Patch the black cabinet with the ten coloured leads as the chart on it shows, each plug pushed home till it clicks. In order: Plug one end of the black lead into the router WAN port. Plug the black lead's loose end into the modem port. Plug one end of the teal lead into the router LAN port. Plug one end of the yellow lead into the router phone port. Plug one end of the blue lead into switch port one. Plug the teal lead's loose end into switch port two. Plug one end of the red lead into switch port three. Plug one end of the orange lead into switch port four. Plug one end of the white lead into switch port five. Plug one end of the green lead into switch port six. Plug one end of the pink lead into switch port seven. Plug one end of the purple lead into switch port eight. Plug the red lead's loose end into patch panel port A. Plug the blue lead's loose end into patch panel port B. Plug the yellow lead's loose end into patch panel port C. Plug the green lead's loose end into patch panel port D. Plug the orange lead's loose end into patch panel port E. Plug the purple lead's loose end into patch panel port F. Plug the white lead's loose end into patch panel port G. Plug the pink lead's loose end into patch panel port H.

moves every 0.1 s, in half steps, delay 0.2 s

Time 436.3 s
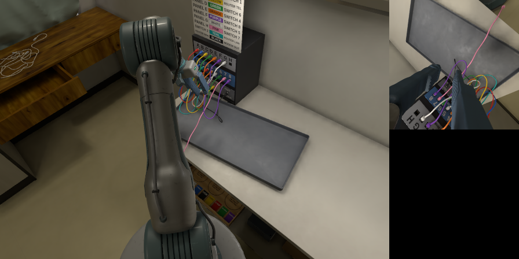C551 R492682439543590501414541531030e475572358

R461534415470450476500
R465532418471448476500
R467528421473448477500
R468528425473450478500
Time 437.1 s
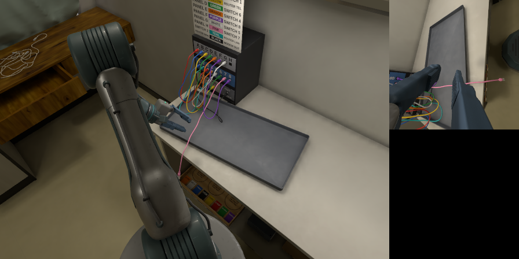C551 R476696405570571511442564450030e453569351

R476530447473448479500
R479532451473448480500
R480532453473448481500
R481534459471448482500
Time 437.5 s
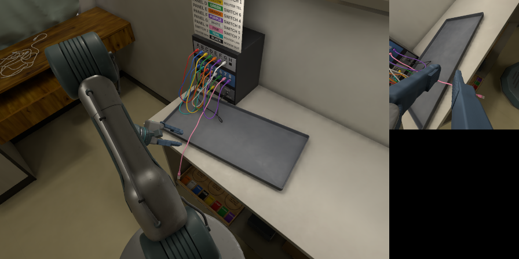C551 R471703394573563525478557421030e442572348

R481536465471446483500
R484542470470446483500
R486544475470448484500
R487550482470448486500
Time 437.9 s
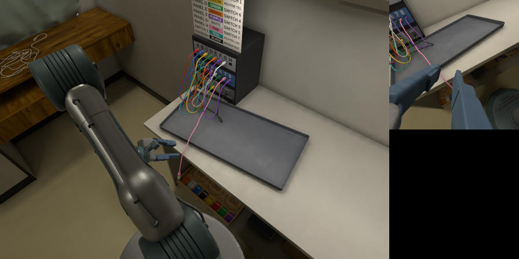C551 R467711386568560541519539410030e433577346

R488558488470448488500
R490566490468448488500
R490574492465448490500
R491582492466448495500
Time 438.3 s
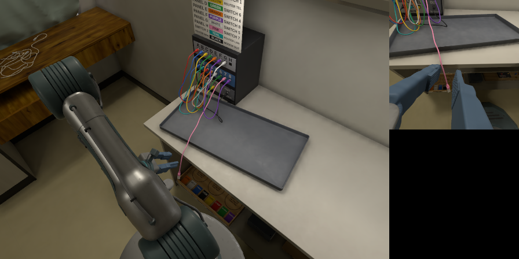C551 R464723383557564552556515419030e427585348

R491582495468454497500
R493552495479470498500
R498518497
R498500497498498501500
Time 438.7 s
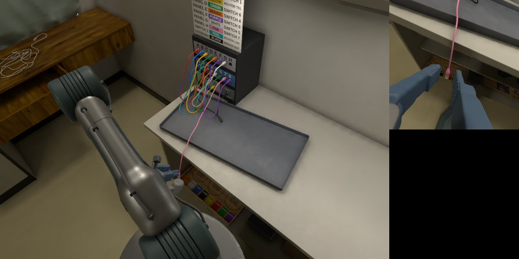C551 R462740382542574553581495442030e428596355

hold
hold
hold
R511514510500492504497
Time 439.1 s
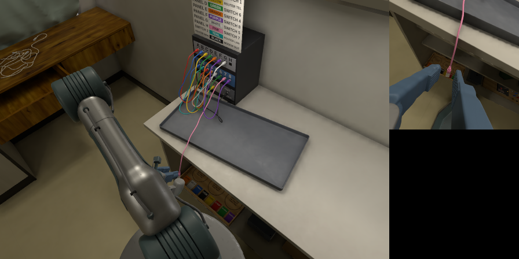C551 R462741382541575552583494444030e428598357

R521530523498484508500
R525538527499486510500
R522536527500490509500
R516530521
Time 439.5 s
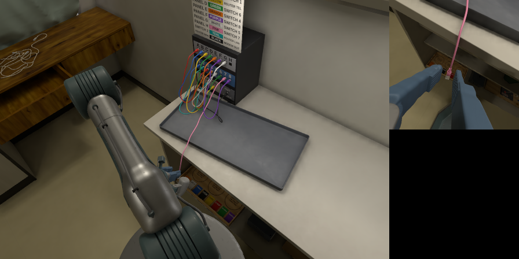C551 R464745385534577554587496450027e433601361

R511524517
R507520514
R507520514
R501510511
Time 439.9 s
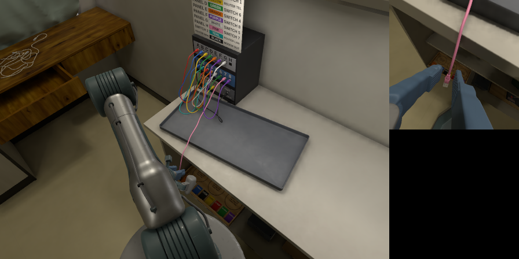C551 R467752390530578555588499453027e440607368

R494502505
hold
R497498499
R499498498
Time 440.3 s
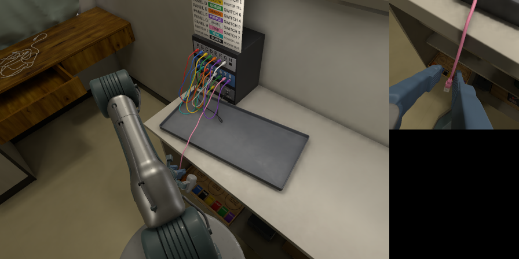C551 R467755392530578555588499453027e441610369

R499498498500498500473
hold
R501496497500500500500
hold
hold
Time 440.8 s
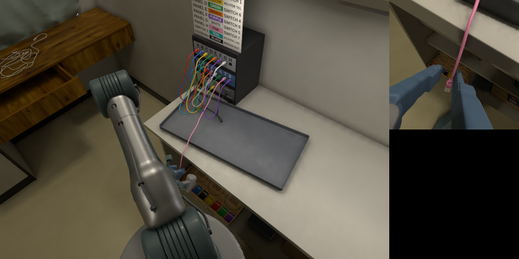C551 R467755392530578555589499454026e441610369

hold
hold
hold
R500468496509524504500
R498436492518548509500
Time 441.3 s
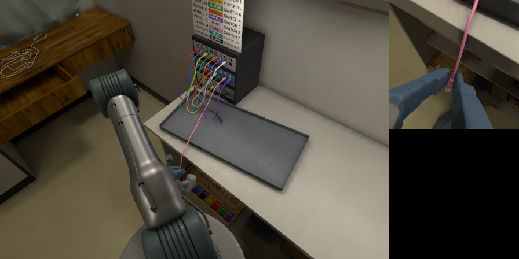C551 R467755392530578555588499453010e441610369

R499422491522558512500
R503426495523556512500
R506428500525556514500
R508430503525556516500
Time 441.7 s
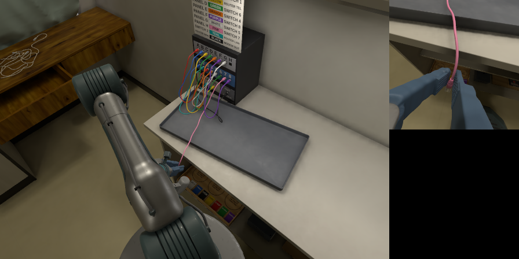C551 R467742391542574553569512428010e436601363

R508432506525554518500
R510434509526554518500
R511436512526554518500
R512438514526552520500
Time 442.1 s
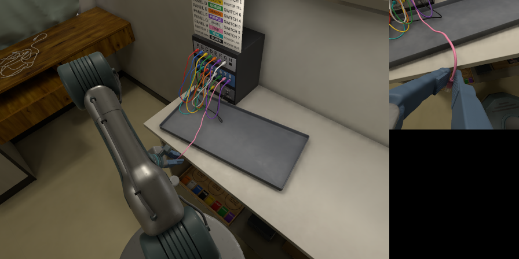C551 R469728392554571546533533411010e436588357

R512440514525552521500
R512442513525552522500
R513442516526552522500
R517442518525552521500
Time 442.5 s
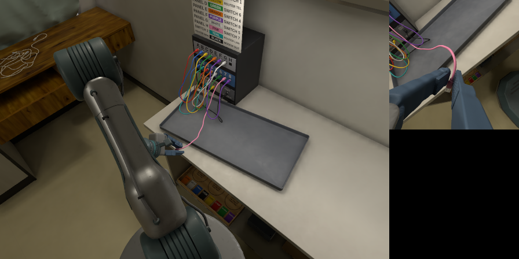C551 R471716396559571537491552415010e442577352

R517440522525552522500
R517440527525552524500
R522440532527552524500
R524440534527550524500
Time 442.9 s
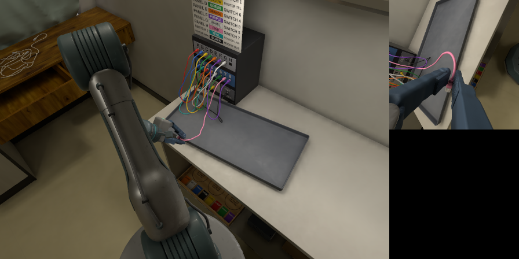C551 R474704400559576527452561437010e450568348

R527440539527550525500
R528440545526550523500
R531444550525550523500
R532450552526550525500
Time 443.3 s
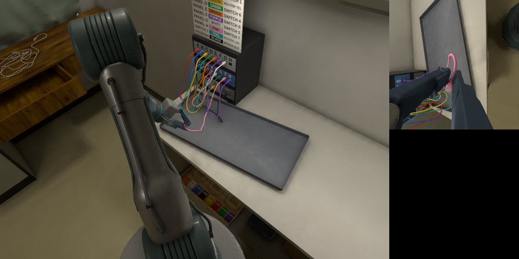C551 R479691409554582521423558473010e460560344

R537458559525550526500
R541468565523550527500
R546480576522550526500
R549488585523546524500
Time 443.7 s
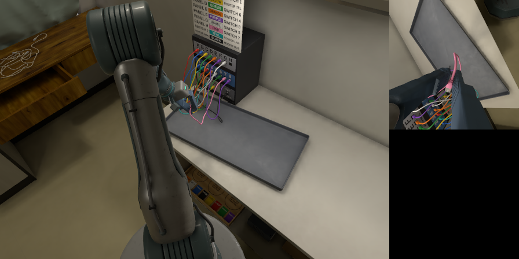C551 R487682421545588517411543514010e469557343

R553490591521542522500
R555492592521536519500
R557492591522530516500
R558494592523528513500
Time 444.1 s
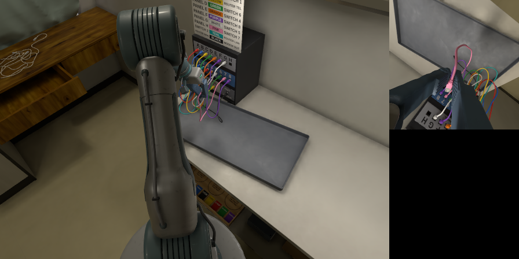C551 R498680440535592517416523549010e478563350

R559492590522524512500
R558496586520520510500
R550498567514512507500
R539502546507504502500
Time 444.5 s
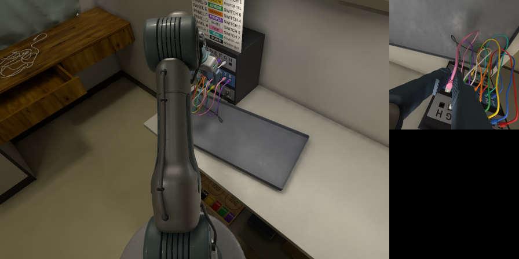C551 R510679460529593524426506567010e486572359

R521500522
R507500504
hold
R500496497
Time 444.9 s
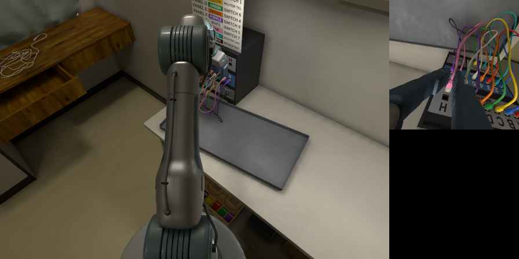C551 R517680469528592526429502570010e491580364

hold
hold
hold
hold
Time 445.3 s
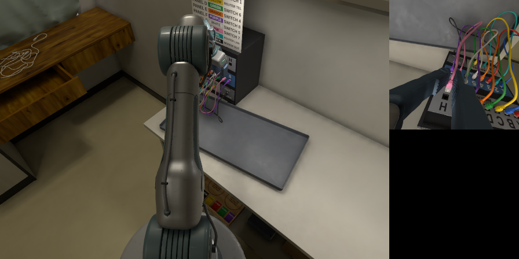C551 R517680469528592527429502570010e491580364

hold
R508496509499502501500
R518494519496502504500
R521496519
R515496513
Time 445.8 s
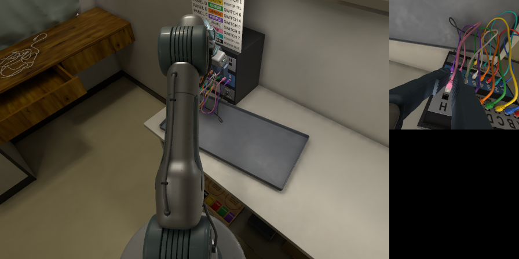C551 R518680470528592526429502570010e491581365

R510496507
R507494504
R508498503
R507498504
